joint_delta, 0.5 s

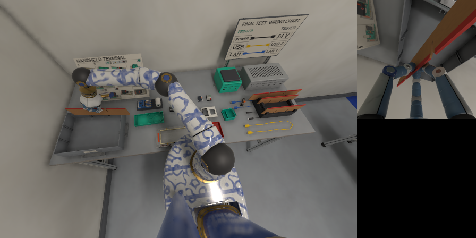R joints -20 80 89 67 -81 71 -83, 421 560 193, 3 38 -93, -99 16 3, 0, tips 0 -10 146, 5 3 145, -5 3 146. Torso joints 581. Base. Head -7 63. Camera 3 144 786, 45 -6 -89, -13 -99 0

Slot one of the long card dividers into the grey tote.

R367535502278518513322530t500524484i471484474m529483473 T501 B500500500 E500500
